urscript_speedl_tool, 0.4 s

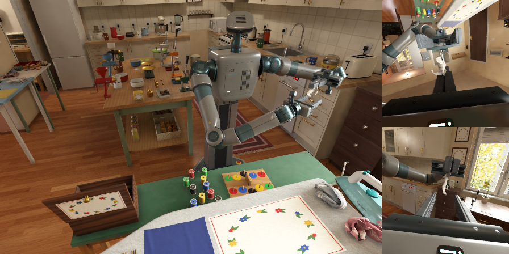R 625 481 995, 81 0 58, 58 0 -81, 59. L 584 392 967, -81 0 -59, 59 0 -81, 2. Base. Camera 1633, -2 54 84, 100 3 0

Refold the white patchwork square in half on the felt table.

speedl(in_tool([0.044, -0.005, 0.013, 0.00, 0.01, -0.01]), a=5) # right
rq_move(186) # right
speedl(in_tool([0.000, 0.000, 0.000, 0.00, 0.00, 0.00]), a=5) # left
rq_move(255) # left
set_base([0.000, 0.000, 0.000])
